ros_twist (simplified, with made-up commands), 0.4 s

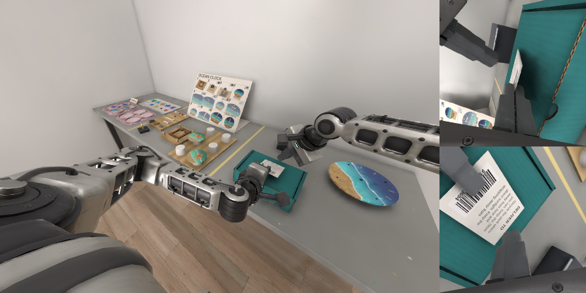R 558 82 121, 28 41 -87, 49 71 50, 0. L 483 108 100, 95 -8 -31, -31 2 -95, 0. Base. Camera 113 48 453, 67 44 -59, 55 -83 0

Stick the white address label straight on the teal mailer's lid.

right_twist: {linear: {x: 0.007, y: 0.045, z: -0.079}, angular: {x: 0.00, y: 0.00, z: 0.00}}
right_gripper: {position: 0.000}
left_twist: {linear: {x: -0.002, y: 0.000, z: -0.027}, angular: {x: 0.00, y: 0.00, z: 0.00}}
left_gripper: {position: 0.000}
cmd_vel: {linear: {x: 0.000, y: 0.000}, angular: {z: 0.000}}
